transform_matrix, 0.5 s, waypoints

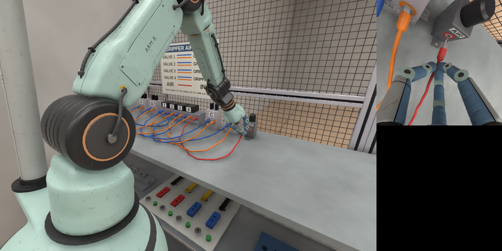R 592 -62 63, 49 -30 -82, -11 -95 28, 1, tips 0 -15 148, 6 1 149, -4 1 148. Base. Camera -149 -323 366, 74 58 -34, 61 -79 -2
matrix: 0.866 -0.114 0.488 0.592 0.042 -0.954 -0.298 -0.062 0.499 0.278 -0.821 0.063; gripper: 0.001; thumb: 0.000 -0.015 0.148; index: 0.006 0.001 0.149; middle: -0.004 0.001 0.148
base: 0.000 0.000 0.000

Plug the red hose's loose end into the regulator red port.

matrix: 0.865 -0.114 0.488 0.598 0.042 -0.954 -0.298 -0.064 0.499 0.278 -0.821 0.059; gripper: 0.011; thumb: 0.000 0.001 0.140; index: -0.017 -0.010 0.134; middle: 0.017 -0.010 0.134
